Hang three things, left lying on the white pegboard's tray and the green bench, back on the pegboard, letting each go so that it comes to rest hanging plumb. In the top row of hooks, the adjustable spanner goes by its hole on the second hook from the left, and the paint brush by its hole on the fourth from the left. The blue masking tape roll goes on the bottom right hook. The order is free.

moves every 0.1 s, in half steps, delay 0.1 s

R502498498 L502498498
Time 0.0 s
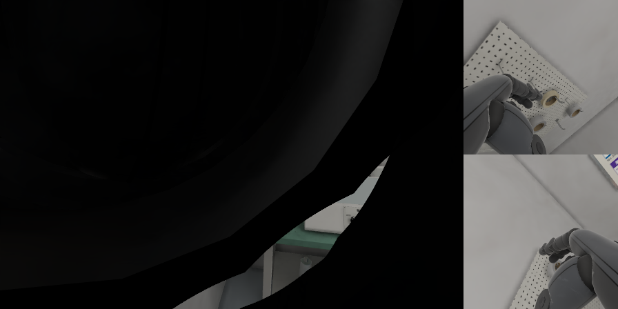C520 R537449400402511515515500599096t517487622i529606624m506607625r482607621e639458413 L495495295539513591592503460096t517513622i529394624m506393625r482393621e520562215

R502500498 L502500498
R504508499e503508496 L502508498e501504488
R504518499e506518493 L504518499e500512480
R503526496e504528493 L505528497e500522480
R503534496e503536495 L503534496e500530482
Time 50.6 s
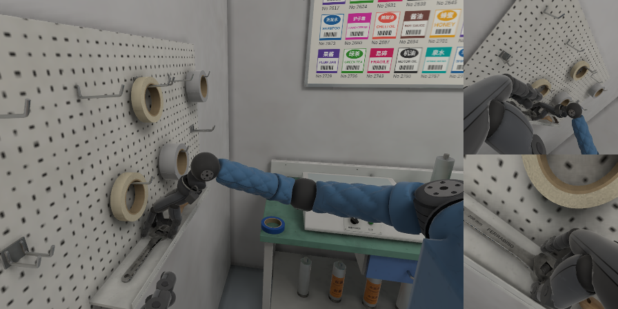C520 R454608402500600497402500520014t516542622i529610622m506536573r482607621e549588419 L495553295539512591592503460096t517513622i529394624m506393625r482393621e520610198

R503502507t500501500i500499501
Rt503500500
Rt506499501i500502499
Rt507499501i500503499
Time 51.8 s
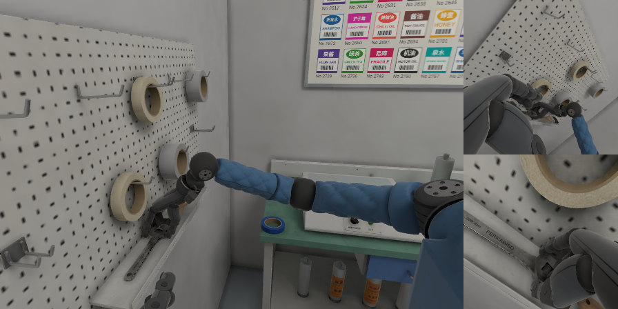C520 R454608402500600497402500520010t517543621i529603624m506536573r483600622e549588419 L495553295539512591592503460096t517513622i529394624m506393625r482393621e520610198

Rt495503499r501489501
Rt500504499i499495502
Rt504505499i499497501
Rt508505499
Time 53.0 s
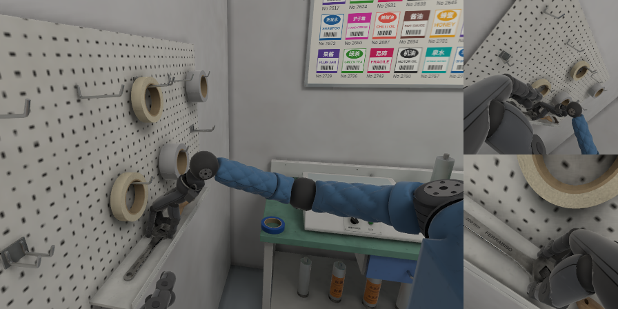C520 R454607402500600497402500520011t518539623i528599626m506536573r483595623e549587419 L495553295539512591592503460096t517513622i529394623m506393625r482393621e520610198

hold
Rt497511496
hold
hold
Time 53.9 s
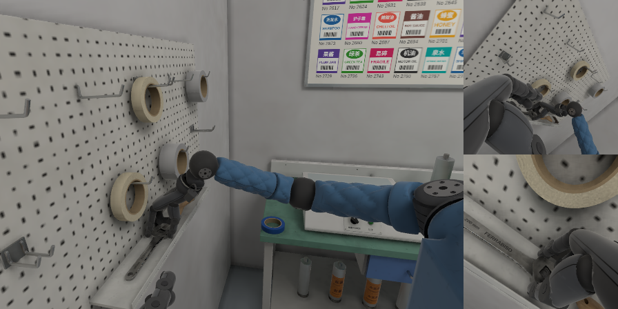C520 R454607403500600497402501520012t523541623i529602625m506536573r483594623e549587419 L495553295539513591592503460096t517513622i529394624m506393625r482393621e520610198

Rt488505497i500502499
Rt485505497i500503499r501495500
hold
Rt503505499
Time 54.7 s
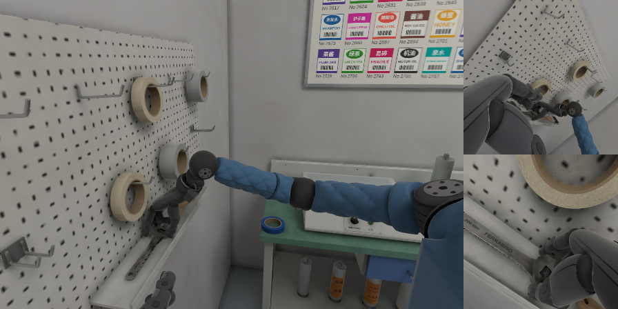C520 R454607403500600497402501520014t524540624i529605624m506536573r483594622e549587419 L495553295539513591592503460096t517513622i529394624m506393625r482393621e520610198

Rt491504498i499490503r500497500
Rt487503499i499487503
Ri499487503r501496500
Rt495505498i499487502
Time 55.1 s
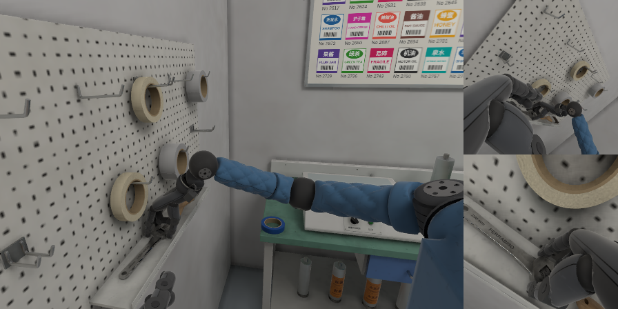C520 R454607403500600497402501520011t518538624i528597626m506536573r483595622e549587419 L495553295539512591592503460096t517513622i529394623m506393625r482393621e520610198

Rt500507498i499487502
Rt502509497i499487501
Ri499487501
hold
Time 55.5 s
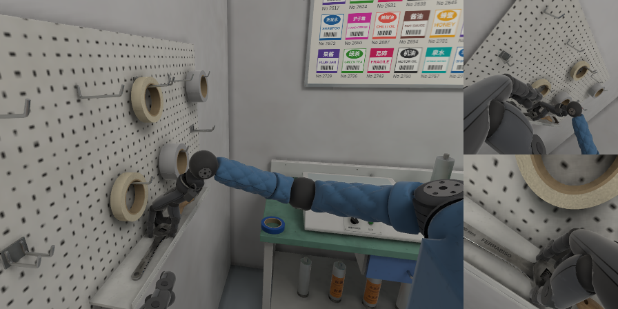C520 R454607403500600497402501520012t515535624i528591627m506536573r483593622e549587419 L495553295539512591592503460096t517513622i529394624m506393625r482393621e520610198

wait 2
R502496500
R502492500
R502488500
R500484498
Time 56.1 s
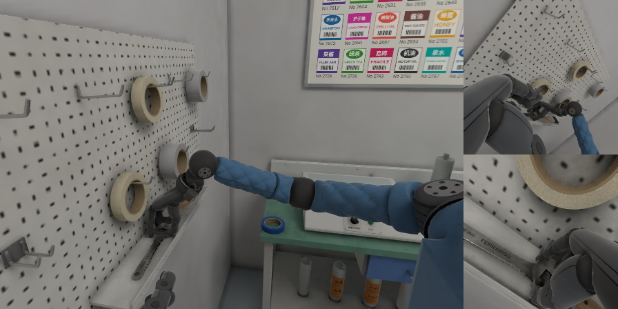C520 R454607403500600497402501520012t515535624i527590627m506536573r483593622e548587419 L495553295539512591592503460096t517513622i529394624m506393625r482393621e520610198

R500482498
R502482498502500502500
R502480498501500504500
R502480500
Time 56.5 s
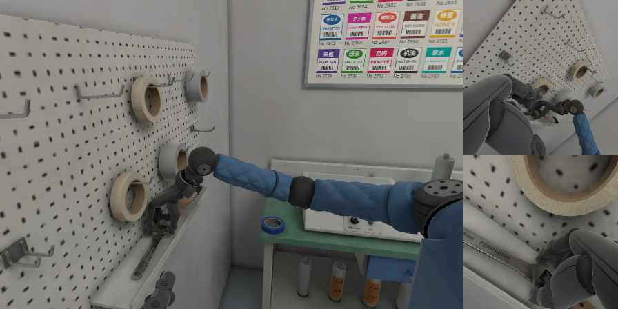C520 R454604403500600498402500520012t515534624i527590627m506536573r483593622e548586419 L495553295539512591592503460096t517513622i529394623m506393625r482393621e520610198

R502486500
R502492498
hold
hold
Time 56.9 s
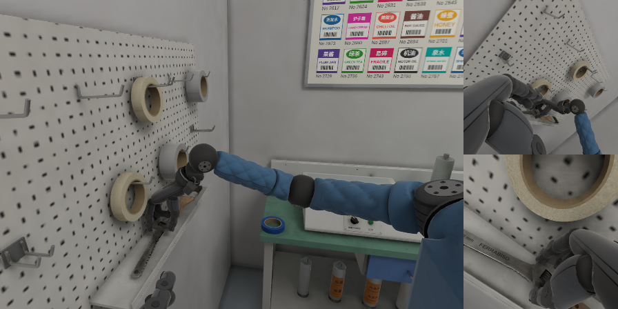C520 R453602403499600498402499520012t515534624i527590627m506536573r483592622e548585418 L495553295539513591592503460096t517513622i529394624m506393625r482393621e520610198

R504492499497500504500
R504488499497500505500
R506486501496500509500
R506484501496500511500
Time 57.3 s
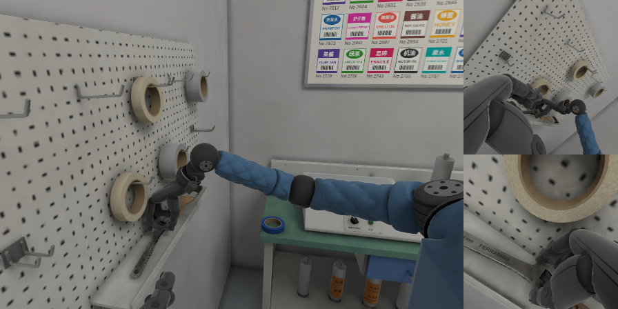C520 R453601403496600496402497520012t515534624i527590627m506536573r483592622e549586420 L495553295539512591592503460096t517513622i529394624m506393625r482393621e520610198

R506484501495500513500
R504484499495500515500
R506486499495500513500
R506488499496498511500
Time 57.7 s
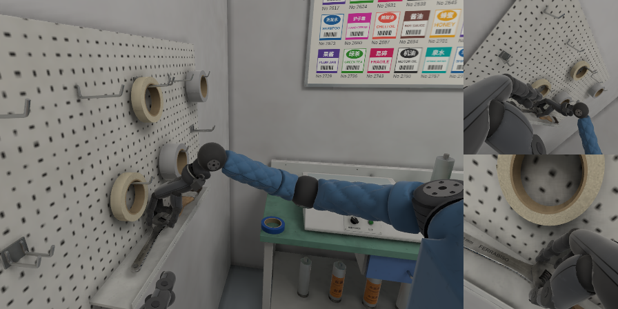C520 R454599403486599493403488520012t515534624i527590627m506536573r483592622e553588422 L495553295539513591592503460096t517513622i529394624m506393625r482393621e520610198

R504490499498498510500
R502492498499500506500
R502494498497500504500
hold
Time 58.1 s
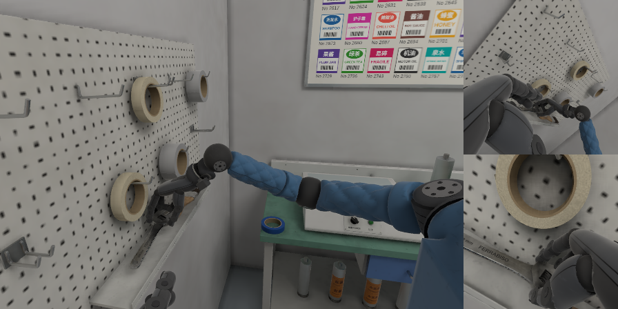C520 R454598403480598491404483520012t515534624i527590627m506536573r483592622e555589423 L495553295539513591592503460096t517513622i529394623m506393625r482393621e520610198

hold
hold
R504494499501500504500
R504492499502500509500
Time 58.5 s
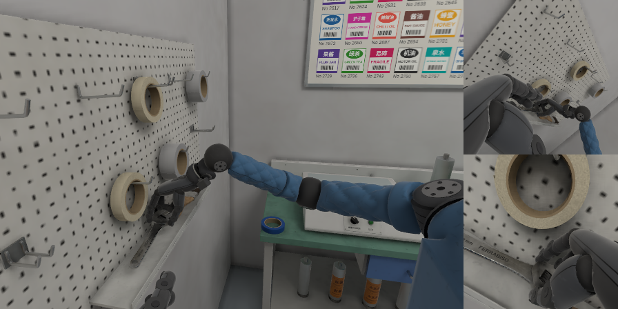C520 R454598403479597491404481520012t515534624i527590627m506536573r483592622e555589423 L495553295539512591592503460096t517513622i529394624m506393625r482393621e520610198

R504492499501500515500
R504492499498500518500
R506492499500500520500
R506492499499500522500e526512512
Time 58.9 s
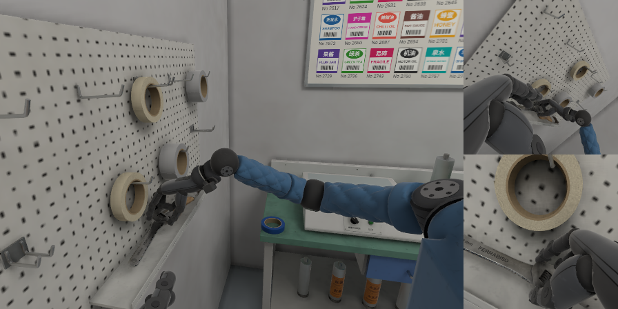C520 R454597403467594492407469520012t515534624i527589627m506536573r483592622e560593425 L495553295539513591592503460096t517513622i529394623m506393625r482393621e520610198

R506490499499500522500
R504490499501500523500
R504492499500498520500
R504494499499498514500
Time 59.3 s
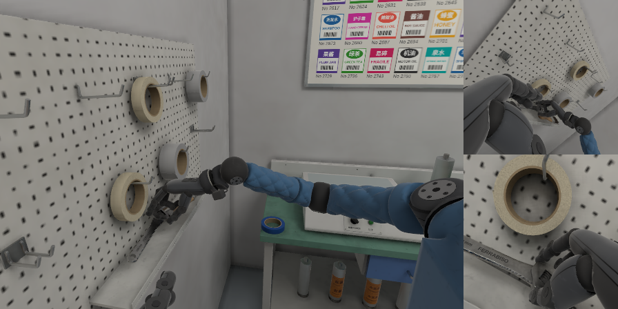C520 R454595403452587492413454519012t515534624i527589627m506536573r483592622e566596428 L495553295539513591592503460096t517513622i529394624m506393625r482393621e520610198

R504494499500500510500
hold
R504496499499500504500
hold
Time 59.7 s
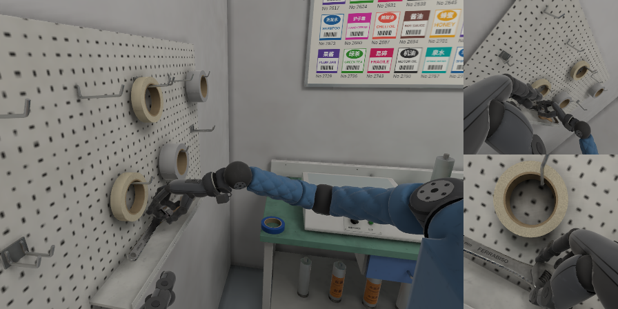C520 R454595403448585492416450519012t514533624i527589627m506536573r483592622e568597428 L495553295539513591592503460096t517513622i529394624m506393625r482393621e520610198

hold
hold
R502494498498500500500
R502494498494500501500
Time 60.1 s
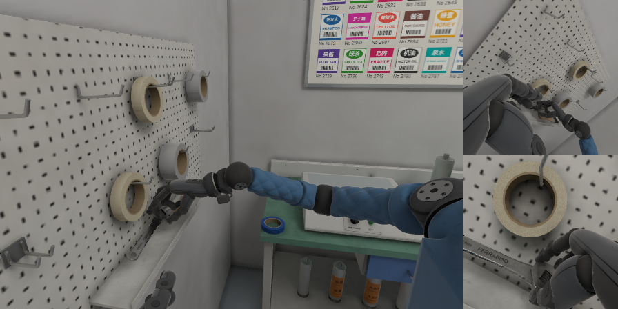C520 R454595403448585491415450519012t514533624i527589627m506536573r483592622e568597428 L495553295539513591592503460096t517513622i529394623m506393625r482393621e520610198

R504494501489502502500
R504494503485502501500
R504492503483502503500
R504492503481502502500
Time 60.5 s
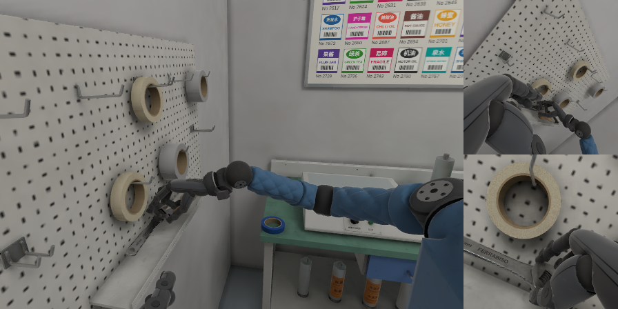C520 R454594404447583484416451525012t514533624i527589627m506536573r483592622e568598428 L495553295539513591592503460096t517513622i529394624m506393625r482393621e520610198

R504494503481502502500
R504492503481502504500
R504494501485502503500
R504494501487502501500
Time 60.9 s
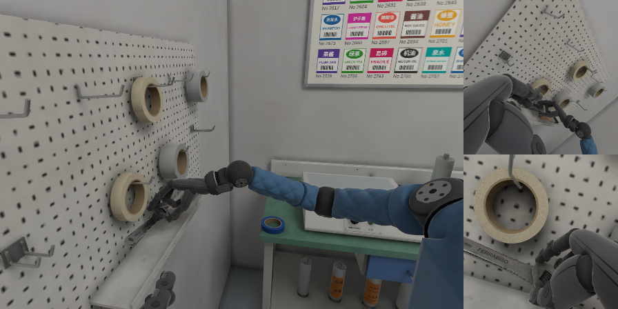C520 R454594404445580474417454533012t514533624i527589627m506536573r483592622e570599428 L495553295539513591592503460096t517513622i529394623m506393625r482393621e520610198

R502494500
R502496500496500501500
hold
hold
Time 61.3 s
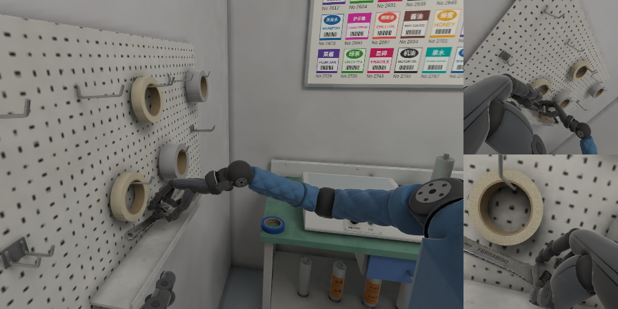C520 R454594404445578470418455535012t514533624i527589627m506536573r483592622e570600428 L495553295539513591592503460096t517513622i529394624m506393625r482393621e520610198

hold
hold
R505494497
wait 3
R509492496
R517488495500502500500
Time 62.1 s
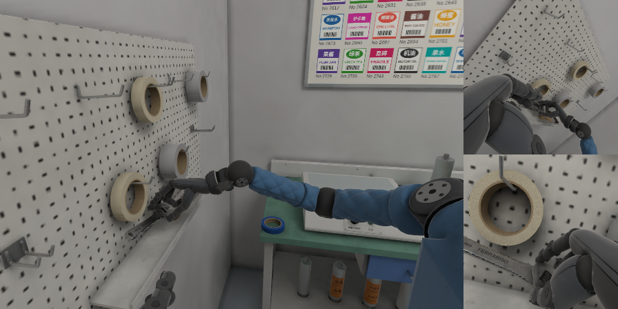C520 R454593404445578471418455535012t514533624i527589627m506536573r483592622e570600428 L495553295539513591592503460096t517513622i529394624m506393625r482393621e520610198

R528482494
R534478493500502500500
R541472490498504502500
R548468488498506502500
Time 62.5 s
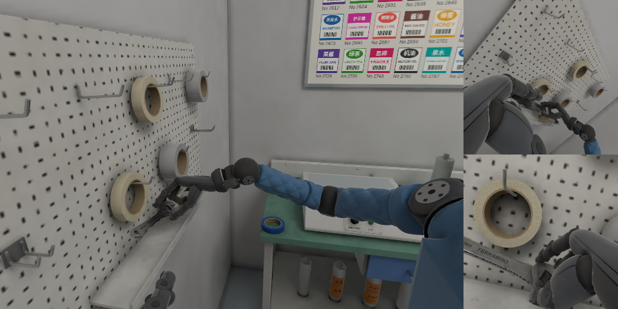C520 R460590403445578472418455536012t514533624i527589627m506536573r483592622e574599430 L495553295539513591592503460096t517513622i529394624m506393625r482393621e520610198

R550456488500506500500
R545444489500508500500
R541432490500510500500
R537432489500510500500
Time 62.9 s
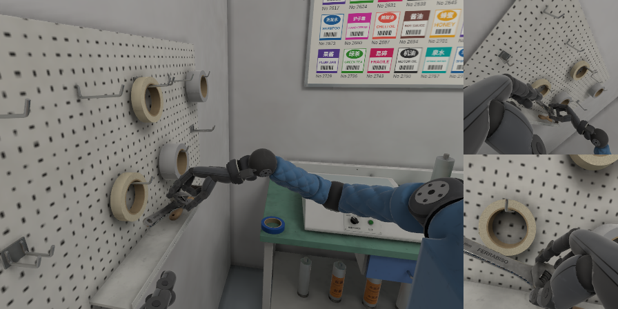C520 R470580401443578475421455541012t514533624i527589627m506536573r483592622e577595433 L495553295539513591592503460096t517513622i529394623m506393625r482393621e520610198

R535428491500510500500e484466507
R531428490498510500500
R527426489498510500500
R523426487500508500500
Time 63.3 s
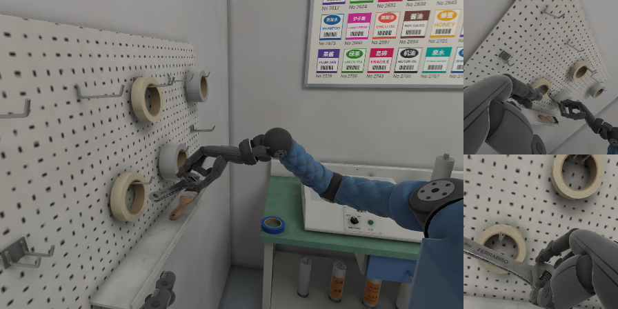C520 R477565399441578479424456548012t514533624i527589627m506536573r483592622e572588434 L495553295539513591592503460096t517513622i529394624m506393625r482393621e520610198

R521424486500508502500
R519424486500508502500
R517424487500510500500
R513424486500510500500
